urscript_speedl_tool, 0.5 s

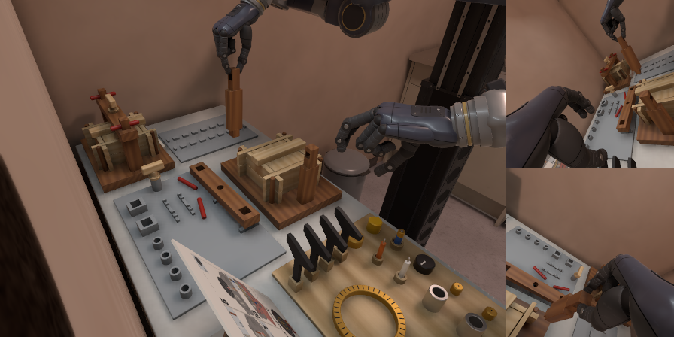R -48 250 740, -6 99 -11, -84 -11 -54, 7, tips 16 30 124, 17 59 126, 7 45 63, -10 43 56, -22 41 51. L 182 293 433, -42 89 19, 80 46 -37, 58, tips 15 -10 125, 23 -83 126, 6 -83 126, -10 -40 66, -21 -39 60. Base. Camera 549, 0 59 81, 100 0 0

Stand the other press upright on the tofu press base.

speedl(in_tool([-0.020, -0.144, 0.124, -0.07, 0.05, 0.02]), a=5) # right
rq_move(255) # right
set_thumb([0.000, 0.000, 0.000]) # right
set_index([0.000, 0.000, 0.000]) # right
set_middle([0.000, 0.000, 0.000]) # right
set_ring([0.000, 0.000, 0.000]) # right
set_little([0.000, 0.000, 0.000]) # right
speedl(in_tool([0.000, 0.000, 0.000, 0.00, 0.00, 0.00]), a=5) # left
rq_move(101) # left
set_thumb([0.000, 0.000, 0.000]) # left
set_index([0.000, 0.000, 0.000]) # left
set_middle([0.000, 0.000, 0.000]) # left
set_ring([0.000, 0.000, 0.000]) # left
set_little([0.000, 0.000, 0.000]) # left
set_base([0.000, 0.000, 0.000])
